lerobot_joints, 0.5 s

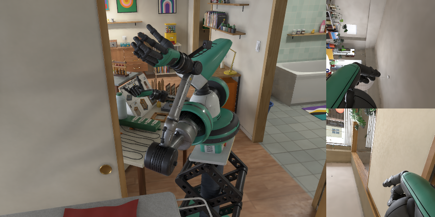R joints 37 50 -36 131 -38 -15 -52, 517 -78 424, 62 11 78, 31 87 -37, 72, tips 15 -12 123, 15 105 124, 6 44 75, -10 40 67, -21 39 60. L joints 45 89 59 132 26 -101 139, 107 465 801, 66 25 71, 24 -96 11, 96, tips 15 12 123, 21 -106 124, 4 -106 125, -13 -107 122, -28 -104 102. Torso joints 239. Base. Camera -237 1106 891, 38 -82 -42, -91 -41 -3
{"right_j1.pos": 36.6, "right_j2.pos": 50.0, "right_j3.pos": -36.3, "right_j4.pos": 130.9, "right_j5.pos": -38.0, "right_j6.pos": -14.6, "right_j7.pos": -52.1, "right_grip.pos": 75, "right_thumb_x.pos": 15.1, "right_thumb_y.pos": -12.3, "right_thumb_z.pos": 123.0, "right_index_x.pos": 15.1, "right_index_y.pos": 105.2, "right_index_z.pos": 123.8, "right_middle_x.pos": 6.1, "right_middle_y.pos": 43.9, "right_middle_z.pos": 74.8, "right_ring_x.pos": -9.8, "right_ring_y.pos": 40.1, "right_ring_z.pos": 66.5, "right_little_x.pos": -21.3, "right_little_y.pos": 38.8, "right_little_z.pos": 59.8, "left_j1.pos": 45.5, "left_j2.pos": 89.2, "left_j3.pos": 58.9, "left_j4.pos": 132.4, "left_j5.pos": 26.4, "left_j6.pos": -100.6, "left_j7.pos": 138.6, "left_grip.pos": 100, "left_thumb_x.pos": 15.1, "left_thumb_y.pos": 12.0, "left_thumb_z.pos": 123.1, "left_index_x.pos": 21.1, "left_index_y.pos": -105.6, "left_index_z.pos": 124.2, "left_middle_x.pos": 4.0, "left_middle_y.pos": -106.2, "left_middle_z.pos": 125.3, "left_ring_x.pos": -12.5, "left_ring_y.pos": -106.9, "left_ring_z.pos": 121.5, "left_little_x.pos": -28.1, "left_little_y.pos": -104.4, "left_little_z.pos": 102.2, "t1.pos": 238.6, "forward.pos": 0.0, "left.pos": 0.0, "turn_left.pos": 0.0}

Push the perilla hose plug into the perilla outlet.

{"right_j1.pos": 47.1, "right_j2.pos": 58.1, "right_j3.pos": -51.7, "right_j4.pos": 126.0, "right_j5.pos": -2.6, "right_j6.pos": -36.4, "right_j7.pos": -21.6, "right_grip.pos": 74, "right_thumb_x.pos": 14.9, "right_thumb_y.pos": -12.0, "right_thumb_z.pos": 123.1, "right_index_x.pos": 15.9, "right_index_y.pos": 105.6, "right_index_z.pos": 124.2, "right_middle_x.pos": 6.1, "right_middle_y.pos": 43.9, "right_middle_z.pos": 74.6, "right_ring_x.pos": -9.8, "right_ring_y.pos": 40.3, "right_ring_z.pos": 66.7, "right_little_x.pos": -21.3, "right_little_y.pos": 39.3, "right_little_z.pos": 60.0, "left_j1.pos": 45.5, "left_j2.pos": 89.2, "left_j3.pos": 58.9, "left_j4.pos": 132.4, "left_j5.pos": 26.4, "left_j6.pos": -100.6, "left_j7.pos": 138.6, "left_grip.pos": 100, "left_thumb_x.pos": 15.0, "left_thumb_y.pos": 11.9, "left_thumb_z.pos": 123.1, "left_index_x.pos": 21.1, "left_index_y.pos": -105.6, "left_index_z.pos": 124.2, "left_middle_x.pos": 4.0, "left_middle_y.pos": -106.2, "left_middle_z.pos": 125.3, "left_ring_x.pos": -12.6, "left_ring_y.pos": -106.9, "left_ring_z.pos": 121.5, "left_little_x.pos": -28.2, "left_little_y.pos": -104.4, "left_little_z.pos": 102.2, "t1.pos": 238.4, "forward.pos": 0.0, "left.pos": 0.2, "turn_left.pos": 0.0}
